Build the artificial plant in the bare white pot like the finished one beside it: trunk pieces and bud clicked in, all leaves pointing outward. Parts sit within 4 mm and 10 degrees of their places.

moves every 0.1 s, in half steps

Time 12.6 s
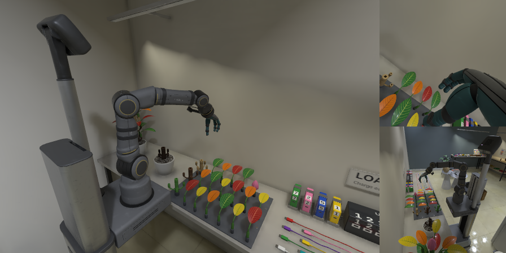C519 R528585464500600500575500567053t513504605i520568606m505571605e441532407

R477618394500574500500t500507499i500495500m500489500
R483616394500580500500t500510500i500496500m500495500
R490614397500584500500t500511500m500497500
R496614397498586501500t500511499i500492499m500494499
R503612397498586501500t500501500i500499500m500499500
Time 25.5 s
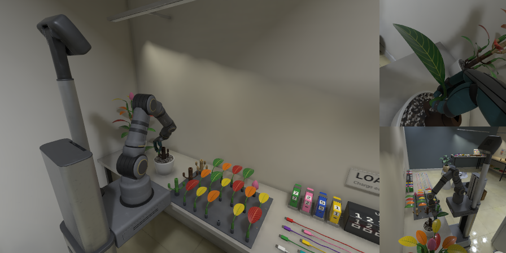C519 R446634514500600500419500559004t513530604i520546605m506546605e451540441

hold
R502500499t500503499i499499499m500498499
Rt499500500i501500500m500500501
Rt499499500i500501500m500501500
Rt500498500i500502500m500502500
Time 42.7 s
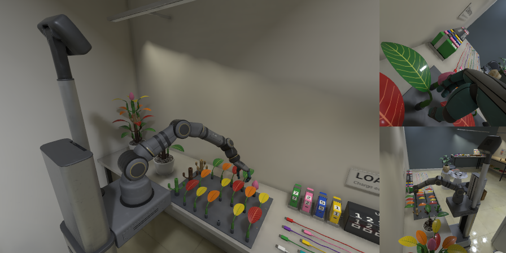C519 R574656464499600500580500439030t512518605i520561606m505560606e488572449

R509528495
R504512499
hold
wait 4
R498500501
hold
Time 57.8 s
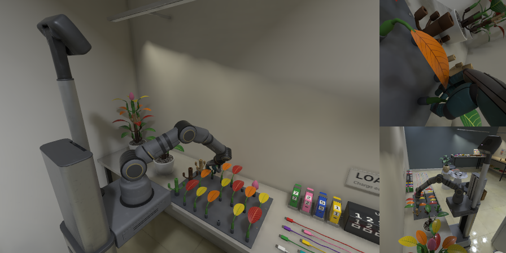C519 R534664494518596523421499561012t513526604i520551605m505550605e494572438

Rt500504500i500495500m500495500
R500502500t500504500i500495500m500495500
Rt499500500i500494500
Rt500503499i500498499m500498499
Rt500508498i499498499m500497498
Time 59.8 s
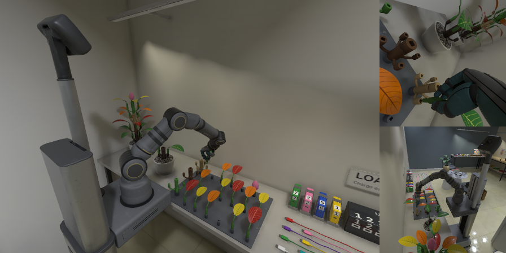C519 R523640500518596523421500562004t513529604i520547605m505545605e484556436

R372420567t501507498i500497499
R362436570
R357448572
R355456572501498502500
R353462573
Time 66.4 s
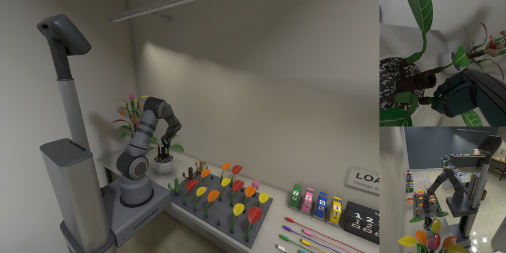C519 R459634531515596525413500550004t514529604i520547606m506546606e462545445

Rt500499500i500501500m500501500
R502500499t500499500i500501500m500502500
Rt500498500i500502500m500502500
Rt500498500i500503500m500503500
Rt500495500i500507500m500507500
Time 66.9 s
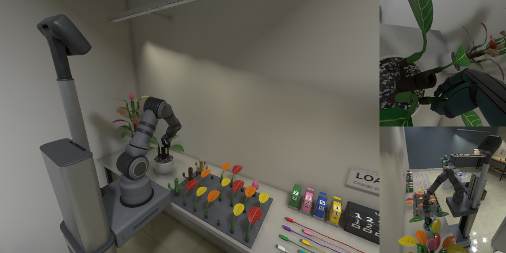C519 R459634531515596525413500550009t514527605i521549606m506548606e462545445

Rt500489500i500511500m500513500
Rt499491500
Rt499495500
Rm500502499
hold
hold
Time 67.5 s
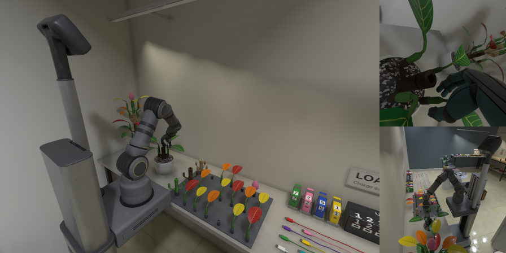C519 R459634531515596525413500550030t513518605i520560605m506560605e462545445

Ri499500499
hold
R502490499
R502478499
R500454500
R499432498
R501422498
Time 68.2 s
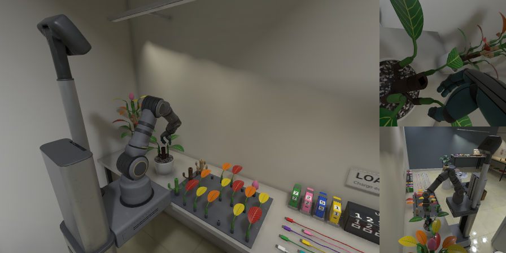C519 R459627531515596525413500550030t513518605i520560605m506560605e460543443

R501426498
R502438499
R502452499
R502468499
hold
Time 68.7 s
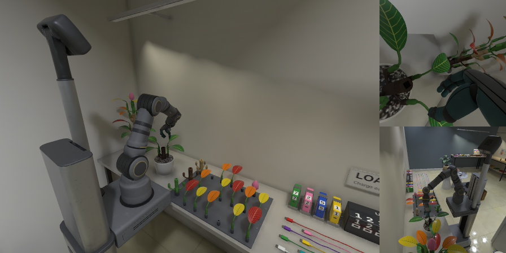C519 R459617531515596525413500550030t513518605i520560605m506560605e457540439

hold
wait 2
Rt500499500i500502501
Rt500493501i499509502m499493497
Rt500483501i497519501m498482483
Rt500476499i496524499m499477466
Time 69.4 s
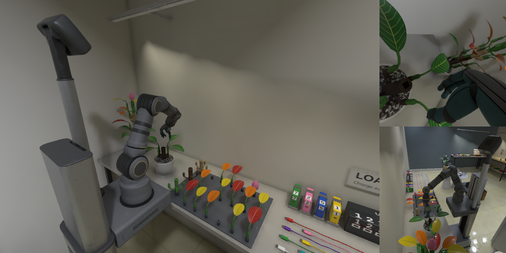C519 R459616531515596525413500550037t513511606i519569607m504552600e456540439

Rt500478497i495520497m501484465
Ri495511497m501494478
Rm500500489
Rm500500495
hold
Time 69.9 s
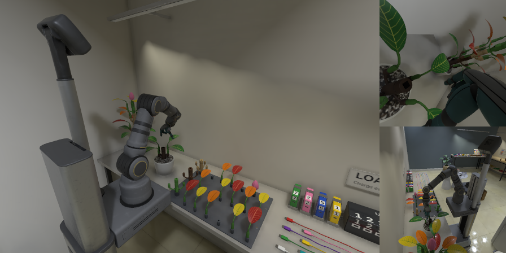C519 R459616531515596525413500550060t512490603i512589604m505537564e456540439

hold
hold
R506482492t500507502i500498501
R515466481t500514502i500493502
R536456454498500501500t500517501i500489501
R559460424495502504500i500488501
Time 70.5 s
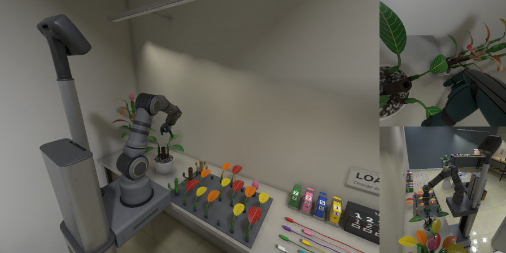C519 R461612528515596525413500550045t513501605i512582606m505537563e455539436

R580474397490504507500t500509500i500489500
R594486380484508511500i500491500
R602500374479512513500t500507500i500497500m500500499
R608512372475514516500t500501500
R609524376474514516500i500499500
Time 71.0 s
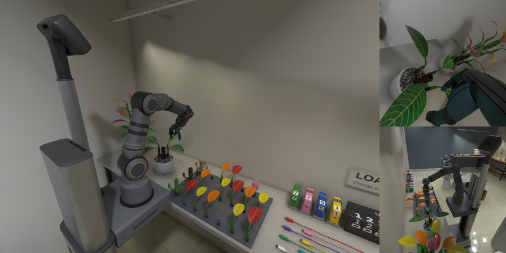C519 R479610506510598515416500555029t513512605i512571606m505537562e455536428

R608538380474512518500t501502500i501494500m500500499
R598556396477510515500t500499500i500499500m500500501
R583574413483508513500t500502500i500499500e553524516
R560596441490506507500t500498500m500500501
R535612464
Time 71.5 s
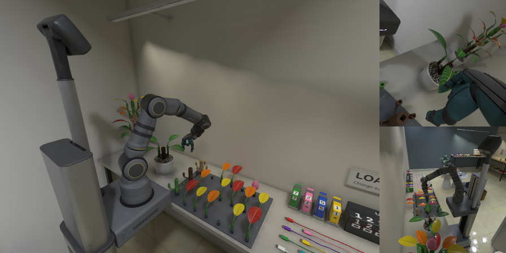C519 R497621486500600502420499560028t513512605i513569606m505537563e464539429

R518618482496502501500
R508612491
R503594497
R500572500
R500546500
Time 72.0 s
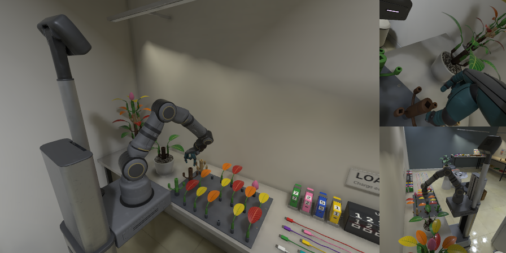C519 R499642484500600500421500561030t513510605i513569606m505537563e473546434

hold
hold
hold
hold
R500510500t500503500i500497500
R500520500t500505500i500495500
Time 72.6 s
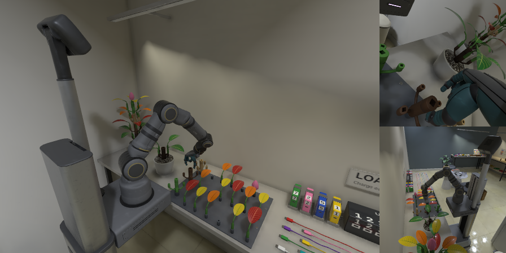C519 R499645484500600500421500561029t513510605i513568606m505537563e475547435

R499530498
R502534499t500505500i500495500
R502532499t500504500i500494500
R502528499t500504500i500494500
Rt500504500i500494500
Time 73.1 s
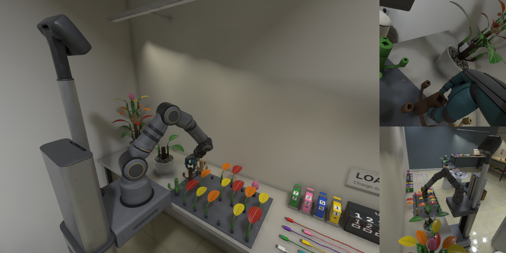C519 R499651484500600500421500561019t513517605i513560606m505537563e477550436

Rt500505500i500494500
Rt500505500i500494500
R500500500t499505500i500494500
Rt499505500
Rt500505499i501493498m500500499
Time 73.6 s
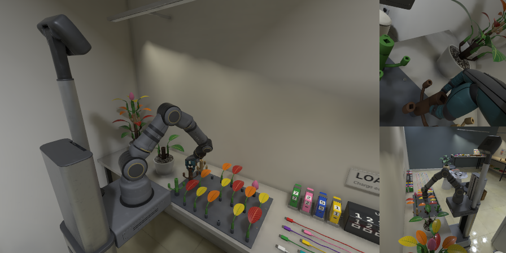C519 R499652484500600500421500561011t512522605i513554606m505537563e478550436

Rt501512496i502487495m500500497
Rt502517494i503483493
Rm500500497
Rt502518495m500500497
R500494500i502484495
R500486500m500500497
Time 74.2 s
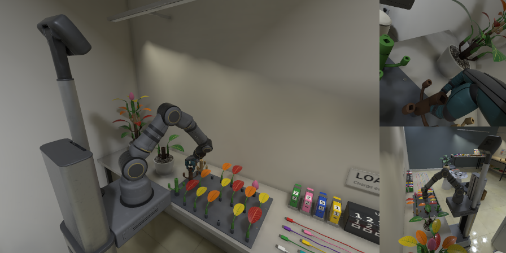C519 R499652484500600500421500561010t512522604i513552605m505537558e478550436

R500470500
R502452499
R500426500i503483494m500500498
R500394500
R496364501
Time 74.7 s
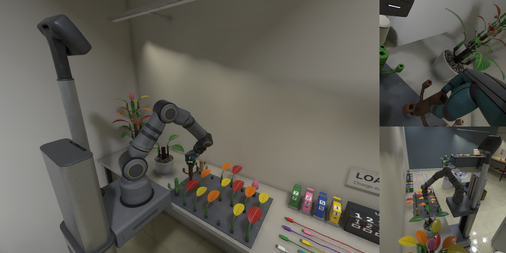C519 R499642484500600500421500561009t513523604i513553606m505537555e473546434

R492344502m500500498
R482336510
R470334517
R453342533
R435354547
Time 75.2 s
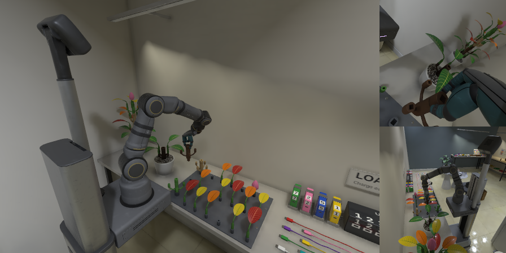C519 R495610486500600500421500561009t513523604i513553606m505537553e460537427

R418380568
R401408588
R388440602
R381466611
R376488610
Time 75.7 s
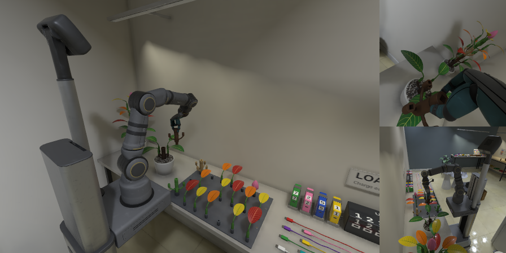C519 R476593503500600499421501561009t513523604i513553606m505537553e453535427

R376504604
R384518589
R398528570
R421536549
R448540528
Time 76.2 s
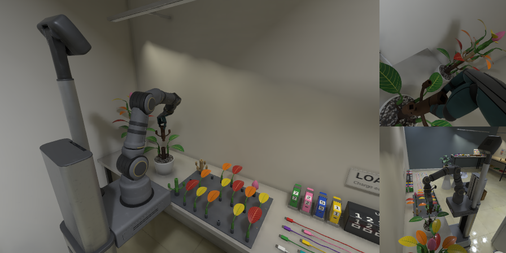C519 R453596519500600499421501561009t513523604i513553606m505537553e451537433

R471536515
R489524505
hold
hold
hold
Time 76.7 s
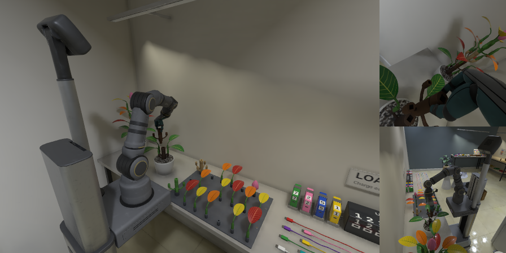C519 R449601521500600500421500561009t513523604i513553606m505537553e451537434

hold
R514518504
R523534508500502500500
R523536508
R516526504
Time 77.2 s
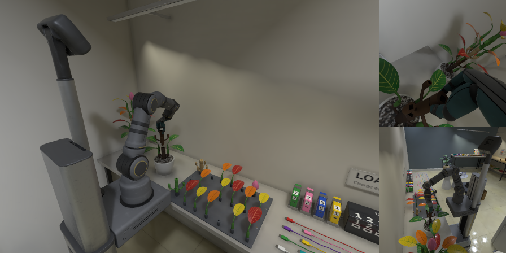C519 R452605522500600500421500562009t513523604i513553606m505537553e453538436

R506520500t503517495m500501499
R502522499
R502522499
R502522499
hold
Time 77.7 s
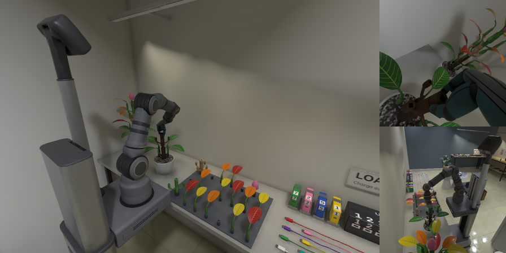C519 R452609522500600500421500562010t514523605i513553606m505538552e454539437

hold
hold
hold
R502506499500496500500t502521493i504479491m500500501
R502514499500492500500t503532486i506469483
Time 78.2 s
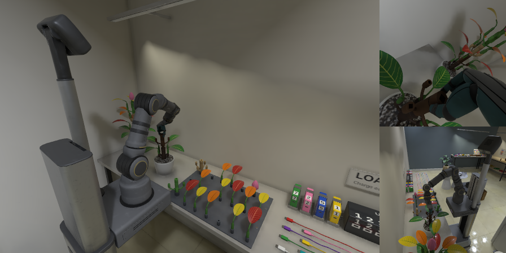C519 R452610522500600500421500561010t514523604i514552606m505538553e454539437

R502518499t504537481i507464478
R502516499t505538480
Ri507464478
hold
hold
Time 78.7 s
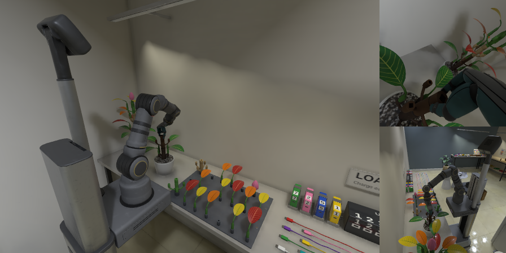C519 R452613522500600500419500559009t514524604i513552605m505538553e455540439

R502500499
hold
hold
R504504499500498500500
R503508497
R503516497
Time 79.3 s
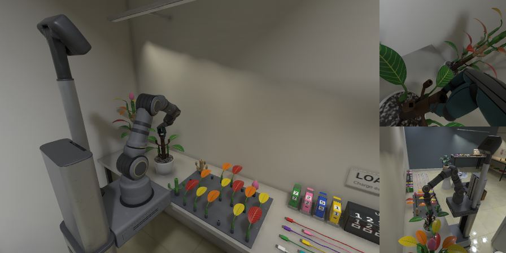C519 R453614522500600500419500558009t514524604i513552605m505538553e456540439

R503522497500498500500
R501528498
R502534499
R502536499
R502536499
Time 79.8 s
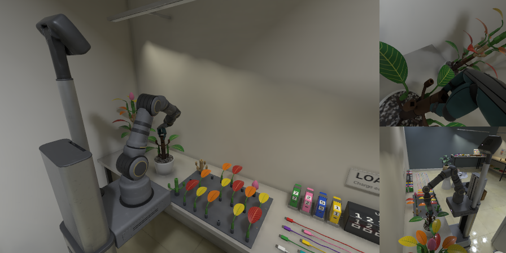C519 R453615522500600501418500558008t514524604i513552605m505538553e456540439

R502536499
R502528499
R502520499
R502508499
R502500499
R502494499
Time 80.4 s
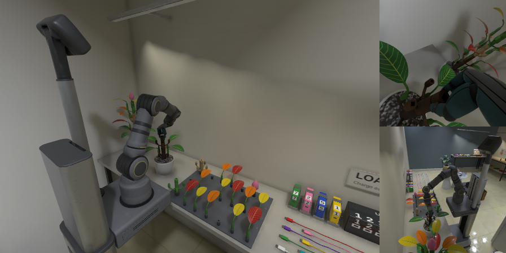C519 R453615522500600500418500558008t514524604i513552605m505538553e456540439

R502492499
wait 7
R501494498
hold
hold
Rt502529488i506470485
Rt501510497i502489497
Rt500499500i500501500
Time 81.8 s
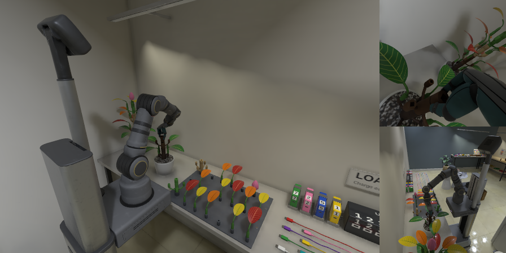C519 R453615522500600500418500558010t514523604i513554606m505538553e456540439

Rt500499500i500501500
Rt500499500i500501500
R502498499t500498499i500501499
Rt500495499i500505499m500500501
Rt499491500i500511499m500501503
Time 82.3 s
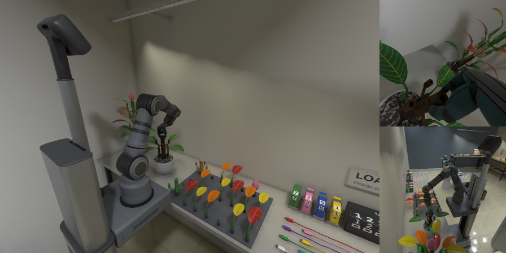C519 R453614522500600500418500558016t514519604i513558605m505538554e456540439

Rt499489501i500513500m500498506
Ri500509500m500499506
Ri500504500m500499506
hold
R502498499
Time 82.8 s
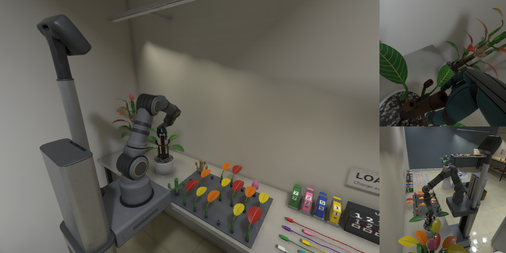C519 R453614522500600500418500558031t513510605i513569605m505537562e456540439

R502490499
R502480499
R502464499
R501454498t500501500
R501452498
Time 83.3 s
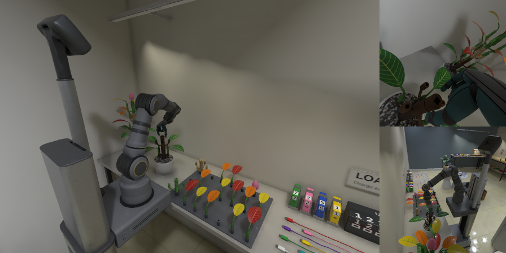C519 R453609522500600500418500558030t513510605i513569605m505537562e455539438

R502456499
R502470499
hold
hold
hold
hold
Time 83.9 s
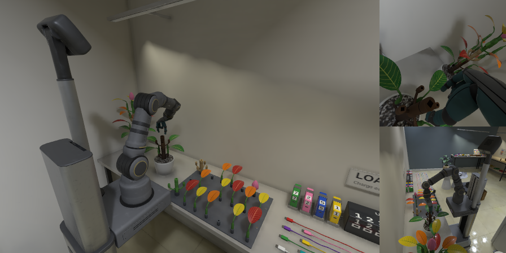C519 R453604522500600500418500558030t513510605i513569605m505537562e454539437

hold
Rt500497500i501503501m500500504
Rt500491501i503510501m499504520
Rt500484500i505514500m499520536
Rt500483498i505516498m499546537
Rt500488498i505511498m501548524
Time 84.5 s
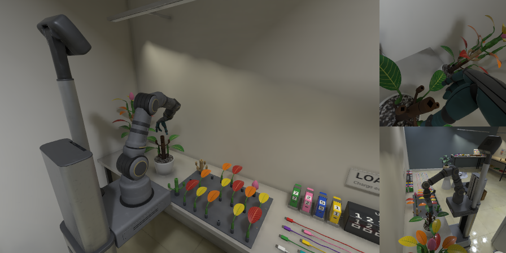C519 R453604522500600500418500558068t513494604i518586605m504565603e454539437

Rt500493498m502532507
Rm501516500
hold
hold
R510496491t500507501i500498501m500497500
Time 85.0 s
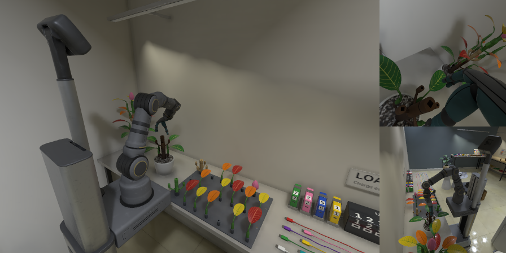C519 R453604522500600500418500558081t513490603i520589604m505590605e454539437

R523494479t500513501i500492501m500490500
R551502454502500499500t500516501i500488501m500488500
R578516431504500499500t500513500i500489500m500488500
R600530410505500496500t500513500m500488500
R613540397507502496500t500513500i500493499m500488500
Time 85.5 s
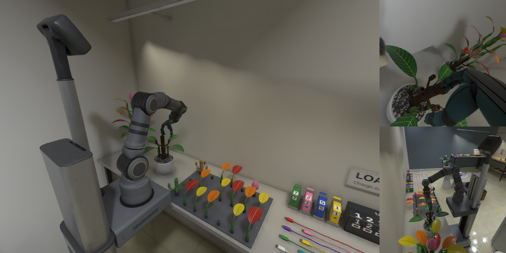C519 R465607511501600502418500558051t513510604i520575605m505572605e454537432

R619546389510502493500t500508500i500489500m500488500
R619550387510502491500t500505500i500488500m500495500
R619552387512502490500t500503500i500490500m500495500
R619554389512502490500m500496500
R619556389514502490500t500507499i500496499m500495499
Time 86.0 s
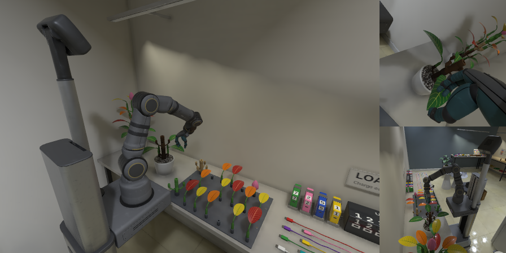C519 R489617490507599510419499559031t513518604i520561605m505562605e456536426

R618558392514502490500t500501500i500499500m500498500
R618560392513502488500
R618562392513502488500
R618564392511502488500
R616566392510502491500e577538492
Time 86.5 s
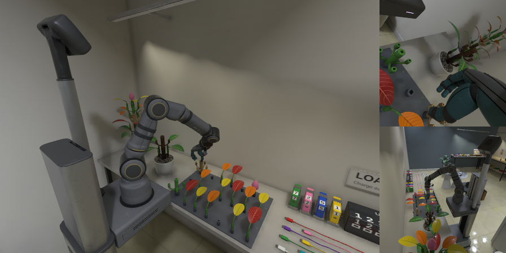C519 R513629470514597519420499560029t513519604i520560605m505561605e467539423

R617566394508502491500e583548490
R617568394508502493500e588558486
R617570394
R615572397
R610574400
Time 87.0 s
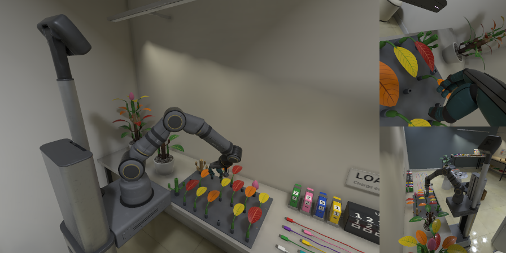C519 R536642450517596524420499561029t513519604i520560605m505561605e485551421

R604574407499500498500
R589570421
R575566436
R550558458
R530550474
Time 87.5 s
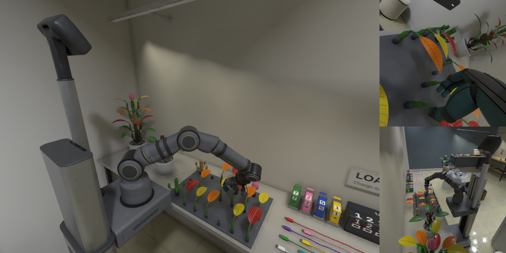C519 R552655436517596524420499560029t513519604i520560605m505561605e499570415

R514534490
hold
hold
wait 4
R499500502
hold
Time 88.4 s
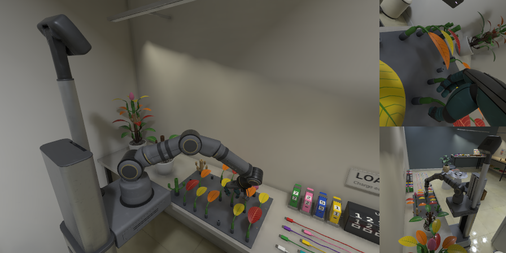C519 R553659435517596524420499561029t513519604i520560605m505561605e500574414

hold
R498498501
hold
hold
hold
R500508500t500504500i500494500m500495500
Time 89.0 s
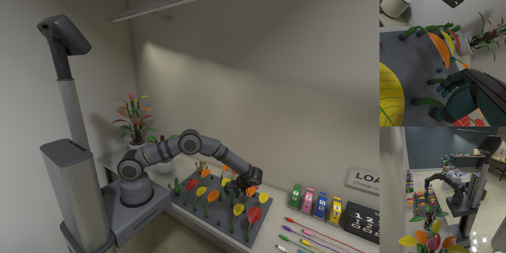C519 R553659435517596524420499561029t513519604i520560605m505561605e500573414

R500518500
R500526500t500504500i500494500m500495500
R500530500t500504500i500494500m500495500
R500526500t500504500i500494500m500495500
R500522500t500504500i500494500m500495500
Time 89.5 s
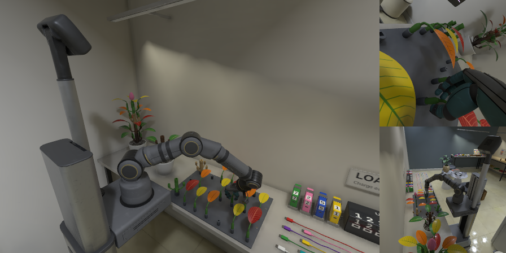C519 R553663435517596524420499560015t513524604i520551606m505553605e501576414

Rt500504500i500494500m500495500
Rt500504500i500494500m500495500
Rt500504500i500493500m500495500
Ri500498499m500499499
Rt500504498i499496498m500498498
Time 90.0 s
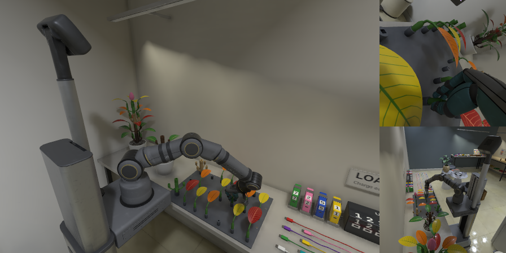C519 R552665435517596524420499561006t513528605i521545606m505548606e502577414

R501502502t500507498i498496498m500497498
Rt500506498i499498499
Rt501508498i499497499m500495499
hold
Rm500496499
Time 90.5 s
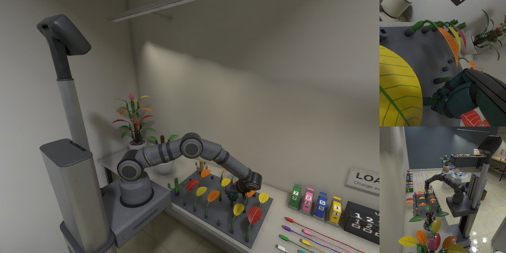C519 R552665435517596524420499561004t513528604i520543606m505546605e502577414

R502496501
R502486499
R502472501
R501456502
R495440510500504500500t500507498m500498499
R484422524500506500500
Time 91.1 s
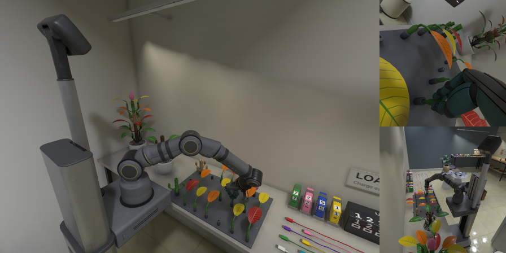C519 R553659435517596524421499561004t513528604i520543606m505546606e500573414

R469410549500512500500t501507498e456414526
R450406577500520500500m500497498
R436410600500526500500
R424418616500534500500
R419428622500538500500
